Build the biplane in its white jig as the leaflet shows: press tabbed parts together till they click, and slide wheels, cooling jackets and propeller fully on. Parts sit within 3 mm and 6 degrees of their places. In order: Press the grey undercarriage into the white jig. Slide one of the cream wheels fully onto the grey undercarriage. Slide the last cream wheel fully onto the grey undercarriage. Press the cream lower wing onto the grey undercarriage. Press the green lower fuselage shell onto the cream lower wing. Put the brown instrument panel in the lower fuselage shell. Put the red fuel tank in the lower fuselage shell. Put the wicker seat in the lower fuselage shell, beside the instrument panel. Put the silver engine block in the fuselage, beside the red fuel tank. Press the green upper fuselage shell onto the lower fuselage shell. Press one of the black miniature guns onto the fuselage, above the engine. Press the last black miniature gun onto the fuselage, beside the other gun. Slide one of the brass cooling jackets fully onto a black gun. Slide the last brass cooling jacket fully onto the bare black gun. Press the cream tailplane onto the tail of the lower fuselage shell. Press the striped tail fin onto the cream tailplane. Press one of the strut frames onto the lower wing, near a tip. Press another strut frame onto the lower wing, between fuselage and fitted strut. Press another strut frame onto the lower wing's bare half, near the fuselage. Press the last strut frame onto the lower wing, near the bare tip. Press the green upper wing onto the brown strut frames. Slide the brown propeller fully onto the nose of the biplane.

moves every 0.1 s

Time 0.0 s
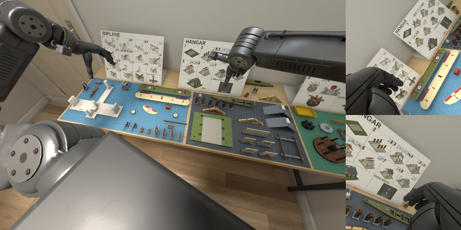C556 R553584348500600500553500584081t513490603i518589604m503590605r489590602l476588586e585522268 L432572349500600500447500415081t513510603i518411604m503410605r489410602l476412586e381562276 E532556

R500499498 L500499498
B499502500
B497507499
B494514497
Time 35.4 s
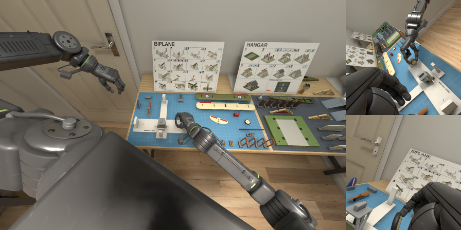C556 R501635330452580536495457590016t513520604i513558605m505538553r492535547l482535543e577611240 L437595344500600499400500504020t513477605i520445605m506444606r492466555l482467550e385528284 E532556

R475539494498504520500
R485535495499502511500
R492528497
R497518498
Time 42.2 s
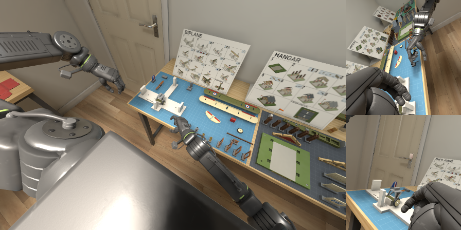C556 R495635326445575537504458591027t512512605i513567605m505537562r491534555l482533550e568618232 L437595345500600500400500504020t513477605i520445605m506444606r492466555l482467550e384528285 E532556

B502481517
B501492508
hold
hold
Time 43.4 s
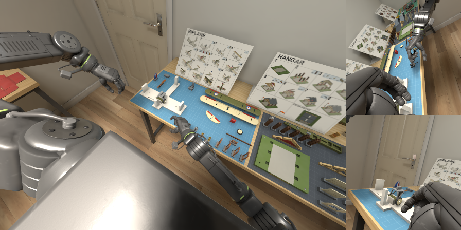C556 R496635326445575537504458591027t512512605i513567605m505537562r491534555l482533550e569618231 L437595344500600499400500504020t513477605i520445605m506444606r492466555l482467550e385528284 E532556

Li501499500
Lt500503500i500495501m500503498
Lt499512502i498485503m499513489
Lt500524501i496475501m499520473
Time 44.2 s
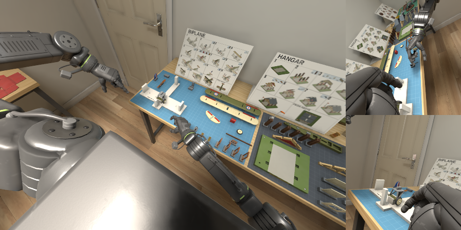C556 R496635326445575537504458591027t512512605i513567605m505537562r491534555l482533550e569618231 L437595344500600499400500504059t513509604i514411604m505464565r492466555l482467550e385528285 E532556

Lm500500498
Lt500494501i499502500
R505498496 L505501498501501500500t500488501i499507501
R511496493500499499500 L512503497502502499500t500484501i499512501
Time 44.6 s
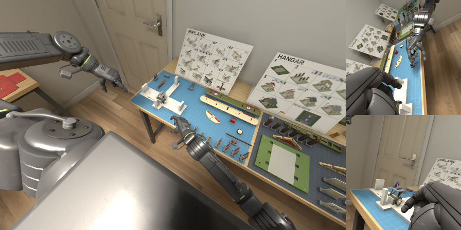C556 R496635326445575537504458591027t512512605i513567605m505537562r491534555l482533550e569618231 L437595344500600499400500504056t512507604i513413604m505464563r492466555l482467550e385528285 E532556

R524491487499498497500 L526507494504505497500t500487500i500515501
R536487480498497495500 L541512492507507496500t500494500i500513500
R550483473497496493500 L556517490509510495500t500495500i500505500
R560480467497496492500 L568521488511512494500t500496500
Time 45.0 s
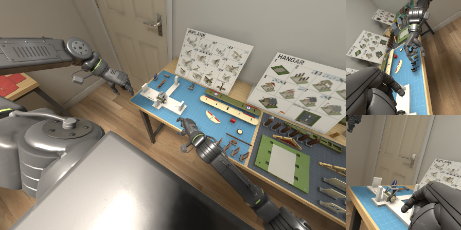C556 R506632320448578535500459591027t512512605i513567605m505537562r491534555l482533550e580614228 L448599343504600505401503511033t512492604i512430605m505464563r492466555l482467550e386531288 E532556

R567477463496495492500e570456476 L574522487512513492500t501491500i501505500m500500499r500500499l500500499
R569476461496495491500e570447472 L578523487513514492500t500499500i500503500r500501500l501500500
R570475461496494491500 L579524486513514491500t501493499i501510499m500500499r500500499l500500499
R570475461496494491500 L579524486513514491500t500503500i500499500m500500501r500500501l500500501
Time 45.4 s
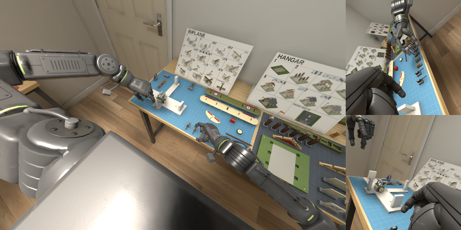C556 R528625309454584529492463593027t512512605i513567605m505537562r491534555l482533550e602599220 L472607340513598517404508527025t513487604i513434605m505464562r492466555l482467550e389540300 E532556

R571475461495494491500 L579524486513514491500m500500501
R571475460495495491500 L579524486514514491500
R571475460495495491500 L580524486514514491500i500498500
R571475461496495491500 L580524486514514491500t500501500
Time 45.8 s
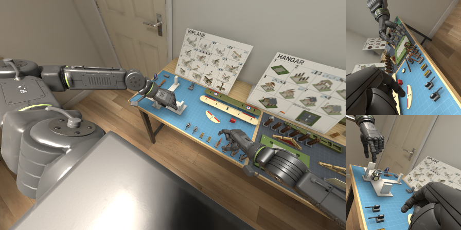C556 R547618298461589523483468593027t512512605i513567605m505537562r491534555l482533550e616576205 L494614337523594526409511541029t513489604i513432605m505464563r492466556l482467550e399557314 E532556

R571475461496495491500 L580524487513514491500
R571475462496495491500 L579525487513514492500
R570475460496495492500 L579525487513513492500
R568476458496495492500 L579525487514513492500
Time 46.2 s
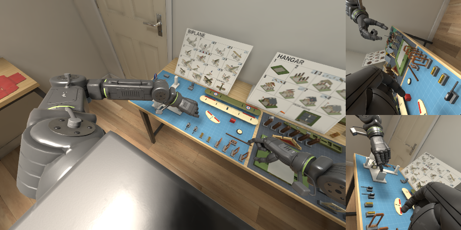C556 R573610284470594516474476594027t512512605i513567605m505537562r491534555l482533550e618558187 L523623333538586535419512558030t513489604i513432605m505464563r492466556l482467550e417576324 E532556

R563477452496494492500 L578525487514514492500e568541512
R557480445496494491500 L578525488514514492500e570534508
R553482439496494491500 L578526488514514492500
R550484436496494490500 L578526488514514492500
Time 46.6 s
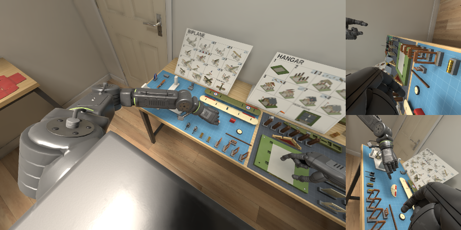C556 R591605270478597511468482593027t512512605i513567605m505537562r491534555l482533550e611549170 L546630330549578539429510570030t513490604i513432605m505464563r492466556l482467550e439588327 E532556

R549485434496494490500e469486455 L577526488514514492500
R548486433495494490500e468489459 L576525489513514492500
R548486433495494491500e470494465 L570523490512512493500
R547487433495494491500 L562521492511511493500
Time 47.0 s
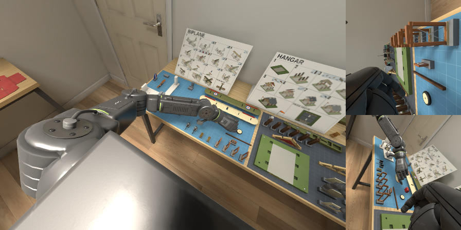C556 R609600246489599505460491591027t512512605i513567605m505537562r491534555l482533550e601545155 L574639327563566541443504582030t513490604i513432605m505464563r492466556l482467550e462593326 E532556

R543488438496494491500 L547515494509508495500
R538489445496495492500 L532511496507506496500
R528491458497496494500 L518506498
R519493471497498495500
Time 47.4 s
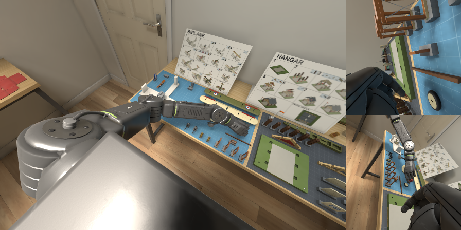C556 R622597229498600502455497589027t512512605i513567605m505537562r491534555l482533550e593544149 L587643325569560541450500586030t513490604i513432605m505464563r492466556l482467550e475596321 E532556

R511496483
hold
hold
hold
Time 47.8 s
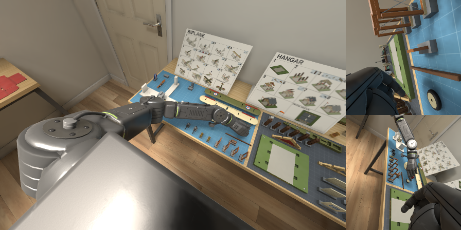C556 R625596224500600500454500589027t512512605i513567605m505537562r491534555l482533550e592543148 L588644325570559541450499587030t513490604i513432605m505464563r492466556l482467550e476596320 E532556

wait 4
R497499500 L498499500
hold
hold
hold
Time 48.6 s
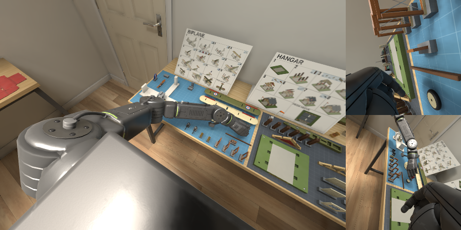C556 R625596224500600500454500589027t512512605i513567605m505537562r491534555l482533550e592543148 L588644325570559541450499587030t513490604i513432605m505464563r492466556l482467550e476596321 E532556

hold
L498501500
L498503500499499500500
L497505500
L497506500499499499500
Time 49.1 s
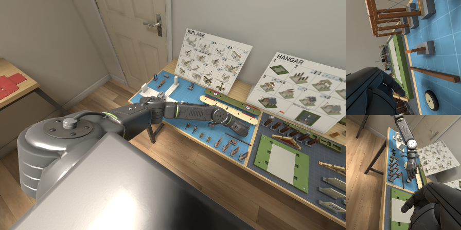C556 R625596224500600500454500589027t512512605i513567605m505537562r491534555l482533550e592543148 L588645325569559541449500586030t513490604i513432605m505464563r492466556l482467550e476597320 E532556

L497508500
L498510500
L498514500
L498518500499500500500
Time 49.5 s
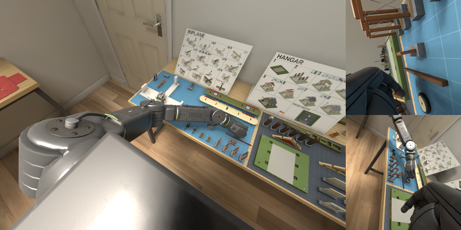C556 R625596224500600500454500589027t512512605i513567605m505537562r491534555l482533550e592543148 L587649326570559541449501586030t513490604i513432605m505464563r492466556l482467550e476599318 E532556

L498518500
L499515500
L499510499
hold
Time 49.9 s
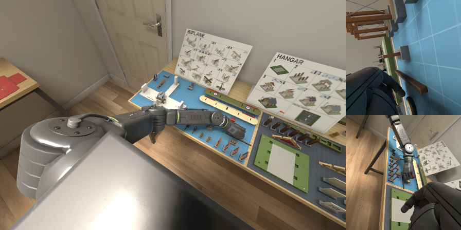C556 R625596224500600500454500589027t512512605i513567605m505537562r491534555l482533550e592543148 L587654326570560540449501586030t513490604i513432605m505464563r492466556l482467550e478602314 E532556

hold
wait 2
Lt500495500i500505500
hold
Lt500495500i500505500
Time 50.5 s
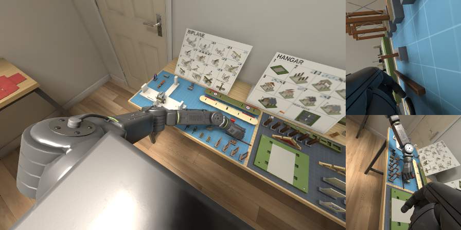C556 R625596224500600500454500589027t512512605i513567605m505537562r491534555l482533550e592543148 L587654326570560540449501586026t513488604i513434605m505464563r492466556l482467550e478602314 E532556

Lt500496500i500505500
Lt500496500i500505500
Lt500496500i500505500
Lt500496500i500505500
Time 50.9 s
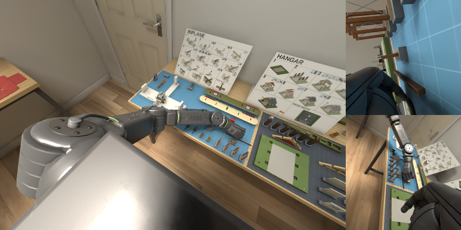C556 R625596224500600500454500589027t512512605i513567605m505537562r491534555l482533550e592543148 L587654326570560540449501586018t513483605i513440605m505464563r492466556l482467550e478602314 E532556

Lt500498500i500502500
Lt501493498i501507498m500500498r500500499l501500499
Lt501487497i502513497m500500497r500500497l501500498
Lt501485496i502514496
Lt501485497i501515496m500500497l501500498
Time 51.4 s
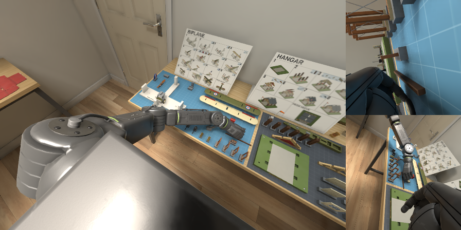C556 R625596224500600500454500589027t512512605i513567605m505537562r491534555l482533550e592543148 L587654326570560540449501586016t513481604i513442605m505463560r492466554l482467549e478602314 E532556

L499497500m500500497r500500498l500500498
L499493500r500500498l500500498
L499486500m500500497r500500498l500500498
L498478500
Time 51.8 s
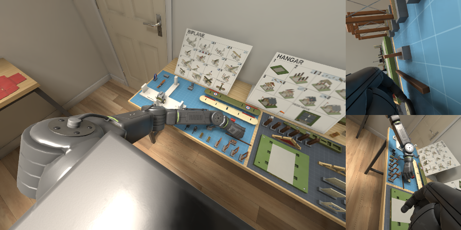C556 R625596224500600500454500589027t512512605i513567605m505537562r491534555l482533550e592543148 L587653326570560540449501586015t513481604i512442605m505463557r492466551l482467547e477602315 E532556

L498475500t501485496m500500497r500500498l500500498e494485517
L498476500
L499482500
L499489499m500499499r500499498l500499499
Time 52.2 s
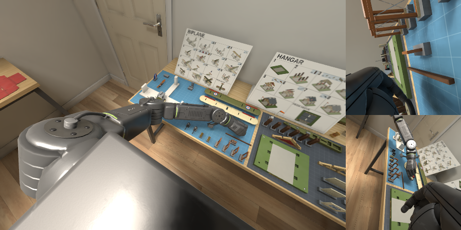C556 R625596224500600500454500589027t512512605i513567605m505537562r491534555l482533550e592543148 L587645326569559540449501586015t513480604i512442605m505463554r492466549l482467545e476597320 E532556

hold
hold
hold
Lr500499499l500499499
L498498500
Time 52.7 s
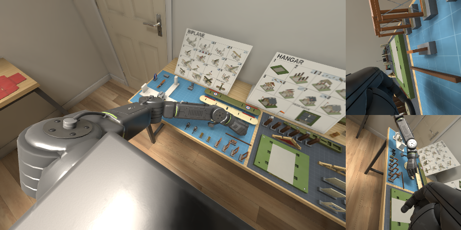C556 R625596224500600500454500589027t512512605i513567605m505537562r491534555l482533550e592543148 L587644326570560540449501586016t513480604i512442605m505462553r492465547l482465543e475596321 E532556

L494495502499499499500
L489491505498498499500
L478484511495496499500
L468475516492494499500
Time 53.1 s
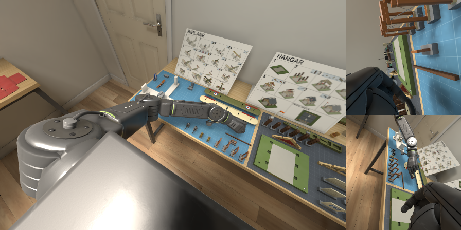C556 R625596224500600500454500589027t512512605i513567605m505537562r491534555l482533550e592543148 L583641328569560540447504584016t513480604i512442605m505462553r492465547l482465543e472596322 E532556

L456467522489492499500e453483521
L447460526487490499500
L442457529486489498500
L439457530484488498500
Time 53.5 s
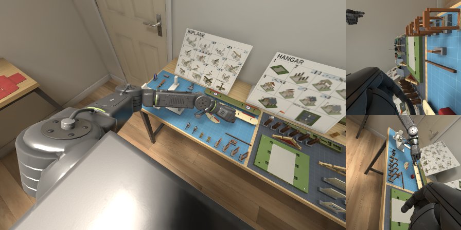C556 R625596224500600500454500589027t512512605i513567605m505537562r491534555l482533550e592543148 L567629336565565539438516577016t513480604i512442605m505462553r492465547l482465543e455590329 E532556

L436465531480485498500
L433476533475481497500t500486496i503515496m500500499r499499500
R499499500 L430486535471478497500e438489489
L428493537468476496500e440490484
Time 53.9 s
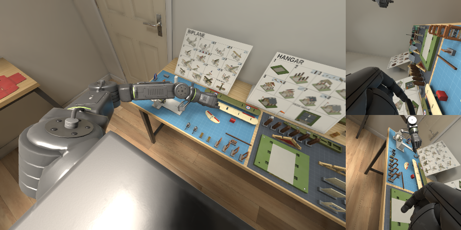C556 R625596224500600500454500589027t512512605i513567605m505537562r491534555l482533550e593543148 L546621347559573533425536555016t512480604i513442605m505462552r491464547l482465543e435585328 E532556

L427496538466474496500
L427498539466473496500
L427499539466473496500
L426500538466473496500
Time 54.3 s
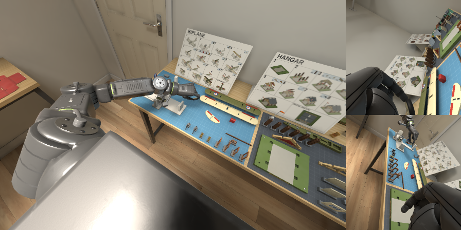C556 R625595224500600500454500589027t512512605i513567605m505537562r491534555l482533550e593543148 L526621357555580522417552519016t511480604i514442605m505462552r491464547l482465543e417581322 E532556

L426500538466473496500
L426500539466473496500
L426499539466474496500e472486482
L426499539466473496500t503486497e476490482
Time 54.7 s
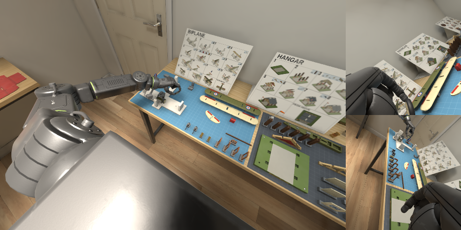C556 R626595224500600500454500589027t512512605i513567605m505537562r491534555l482533550e593543148 L500621370555584505421553469016t511480604i514442605m505462552r491464547l482465543e406577315 E532556

L425500539466473496500e480491484
L425501538466473497500e485491489
L428505536467475497500e490494492
L435512533470477497500
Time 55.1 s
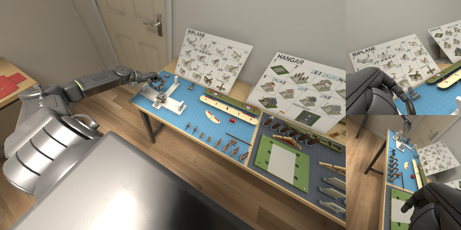C556 R626595224500600500454500589027t512512605i513567605m505537562r491534555l482533550e593543148 L477622382558581490437537431016t513481604i514443605m505462552r491464547l482465543e401574311 E532556

L452531524478482498500
L471549514487489499500
L486558505
L495556501
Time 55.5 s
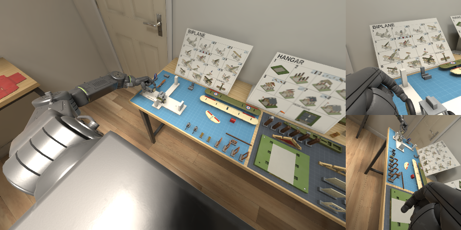C556 R626595224500600500454500589027t512512605i513567605m505537562r491534555l482533550e593543148 L467636387561578485447527420016t513481604i514443605m505462552r491464547l482465543e404581311 E532556

L498546499499499500500
L499535499
L500522499
hold
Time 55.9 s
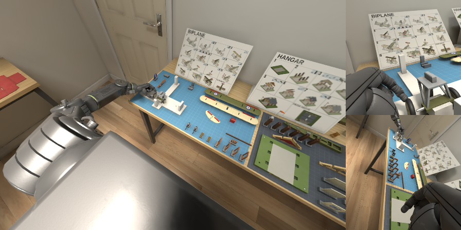C556 R626595224500600500454500589027t512512605i513567605m505537562r491534555l482533550e593543148 L467647387562577485447526419016t513481604i514443605m505462552r491464547l482465543e410590310 E532556

hold
hold
hold
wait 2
L498499498499498500500
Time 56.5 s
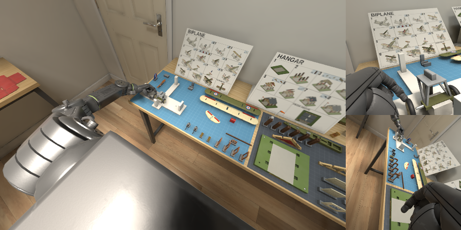C556 R626595224500600500454500589027t512512605i513567605m505537562r491534555l482533550e593543148 L467647387561577485448526419016t513481604i514443605m505462552r491464547l482465543e411590310 E532556

L498498496498497500500
L498498496498497500500t503485496i501514496
hold
L500499498
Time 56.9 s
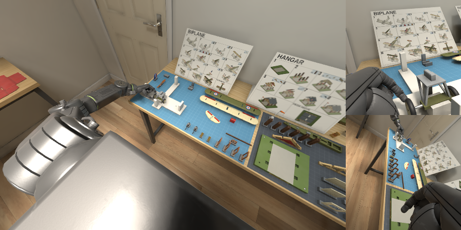C556 R626595224500600500454500589027t512512605i513567605m505537562r491534555l482533550e593543148 L467647386562577485450524417016t514481604i513443605m505462552r491464547l482465543e409589310 E532556

L502500498
L503500497
L503500497t500485496
L502499497
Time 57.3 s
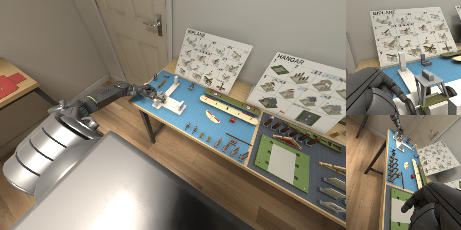C556 R626595224500600500454500589027t512512605i513567605m505537562r491534555l482533550e593543148 L468647385562577485450524417016t514481604i513443605m505462552r491464547l482465543e409589309 E532556

hold
hold
hold
hold
hold
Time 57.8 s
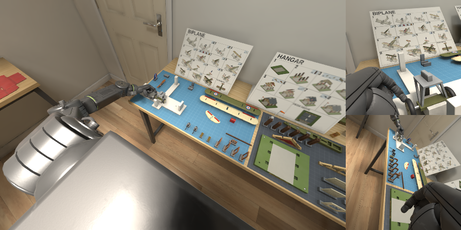C556 R626595224500600500454500589027t512512605i513567605m505537562r491534555l482533550e593543148 L468647385562577485450524417016t514481604i513442605m505462552r491464547l482465543e409589309 E532556

Lt499485497
L500500499
hold
hold
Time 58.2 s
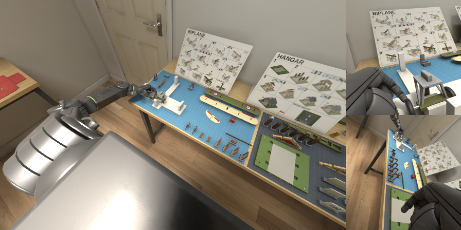C556 R626595224500600500454500589027t512512605i513567605m505537562r491534555l482533550e593543148 L468647385562577485450524417016t512481605i513443605m505462552r491464547l482465543e409589309 E532556

L503499497501500502500
L505499496503500505500
L506499495
L506499495503501504500
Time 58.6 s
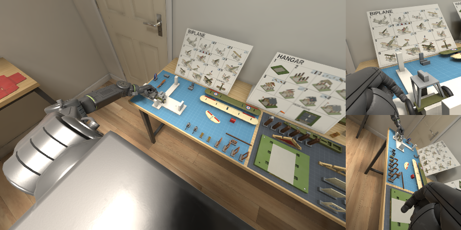C556 R626595224500600500454500589027t512512605i513567605m505537562r491534555l482533550e593543148 L469647384559580487449524417016t512481605i513442605m505462552r491464547l482465543e408588309 E532556

L505499496
L504500497
L502500498500500500500
Lt502485496
